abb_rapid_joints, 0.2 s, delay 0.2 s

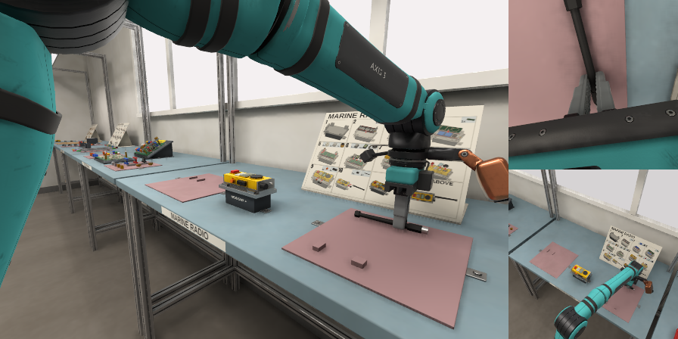R joints 8 17 88 0 75 76, 816 -100 14, 0 0 -100, 99 11 0, 10. Camera 277 -254 216, 64 75 -18, 76 -65 -1
MoveAbsJ [7.5,17.0,88.1,0.1,74.7,76.4], vmax, fine, tool0;
g_MoveTo 10.0;

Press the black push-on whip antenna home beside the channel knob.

MoveAbsJ [6.8,15.7,86.2,0.0,78.1,58.8], vmax, fine, tool0;
g_MoveTo 0.0;
